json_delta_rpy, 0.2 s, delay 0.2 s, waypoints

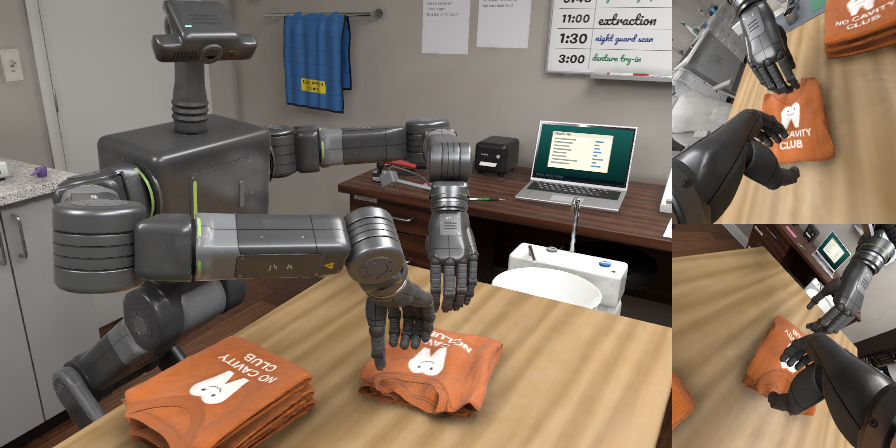R 505 -88 75, 2 -4 -100, -15 99 -4, 51, tips 15 14 124, 21 80 125, 4 80 125, -12 80 122, -27 83 109. L 494 89 87, -7 6 -100, -52 85 8, 49, tips 15 -16 125, 21 -79 126, 4 -79 125, -12 -79 122, -27 -81 109. Base. Camera 882 -752 543, -54 77 -34, 82 57 -2

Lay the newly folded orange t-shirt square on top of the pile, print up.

{"right": {"position": {"x": -7.3, "y": 5.1, "z": -0.2}, "rotation": {"roll": 0.7, "pitch": -0.1, "yaw": 0.0}, "grip": 0.47, "thumb": {"thumb_x": 0.1, "thumb_y": 5.4, "thumb_z": 0.0}, "index": {"index_x": 0.0, "index_y": -3.4, "index_z": -0.1}, "middle": {"middle_x": 0.0, "middle_y": -2.4, "middle_z": -0.5}, "ring": {"ring_x": 0.0, "ring_y": -0.9, "ring_z": 0.0}, "little": {"little_x": -0.1, "little_y": -1.8, "little_z": 0.1}}, "left": {"position": {"x": 37.5, "y": -19.0, "z": 3.6}, "rotation": {"roll": -1.5, "pitch": -0.4, "yaw": -6.3}, "grip": 0.47, "thumb": {"thumb_x": 0.1, "thumb_y": -0.7, "thumb_z": -0.1}, "index": {"index_x": 0.0, "index_y": 1.9, "index_z": -0.1}, "middle": {"middle_x": 0.0, "middle_y": 1.7, "middle_z": -0.5}, "ring": {"ring_x": -0.1, "ring_y": -0.6, "ring_z": 0.0}, "little": {"little_x": 0.0, "little_y": 0.2, "little_z": 0.0}}, "base": {"forward": -0.4, "left": 0.5, "turn_left": 0.0}}
